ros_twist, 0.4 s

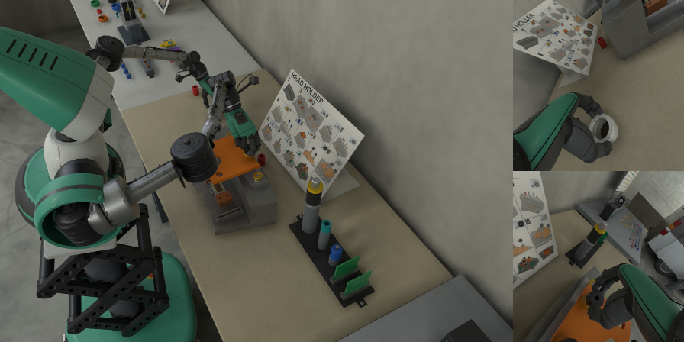R 513 51 227, 1 0 -100, 32 -95 0, 27, tips 15 26 124, 24 68 125, 6 68 125, -10 43 56, -22 42 51. L 485 502 36, 0 0 -100, -65 76 0, 50, tips 16 -15 124, 25 -79 126, 7 -80 125, -10 -43 56, -22 -42 51. Base. Camera 277 -881 1168, 18 65 -74, 96 -28 -1

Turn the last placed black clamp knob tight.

right_twist: {linear: {x: 0.000, y: -0.002, z: -0.003}, angular: {x: -0.02, y: 0.01, z: 1.46}}
right_gripper: {position: 0.032}
right_thumb: {thumb_x: -0.003, thumb_y: -0.021, thumb_z: 0.003}
right_index: {index_x: 0.002, index_y: 0.013, index_z: 0.002}
right_middle: {middle_x: 0.000, middle_y: 0.013, middle_z: 0.003}
right_ring: {ring_x: 0.000, ring_y: 0.000, ring_z: 0.000}
right_little: {little_x: 0.000, little_y: 0.000, little_z: 0.000}
left_twist: {linear: {x: 0.000, y: 0.000, z: 0.000}, angular: {x: 0.00, y: 0.00, z: 0.00}}
left_gripper: {position: 0.035}
left_thumb: {thumb_x: 0.000, thumb_y: 0.000, thumb_z: 0.000}
left_index: {index_x: 0.000, index_y: 0.000, index_z: 0.000}
left_middle: {middle_x: 0.000, middle_y: 0.000, middle_z: 0.000}
left_ring: {ring_x: 0.000, ring_y: 0.000, ring_z: 0.000}
left_little: {little_x: 0.000, little_y: 0.000, little_z: 0.000}
cmd_vel: {linear: {x: 0.000, y: 0.000}, angular: {z: 0.000}}
